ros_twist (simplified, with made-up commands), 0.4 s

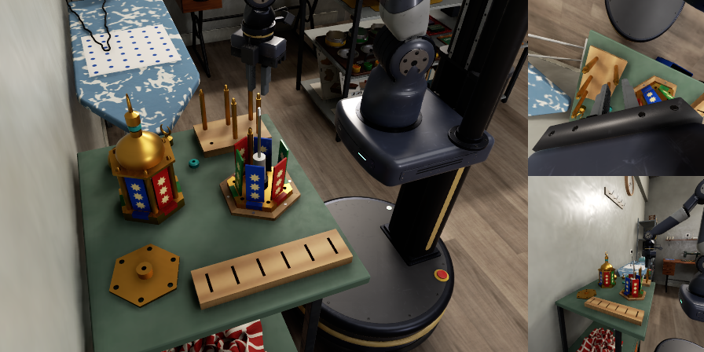R 385 -62 151, 0 0 -100, -64 77 0, 24. Base. Camera 671 752 683, -25 -68 -68, -94 34 0

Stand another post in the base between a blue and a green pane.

twist: {linear: {x: -0.001, y: -0.001, z: -0.039}, angular: {x: 0.00, y: 0.00, z: 0.00}}
gripper: {position: 0.024}
cmd_vel: {linear: {x: 0.000, y: 0.000}, angular: {z: 0.000}}
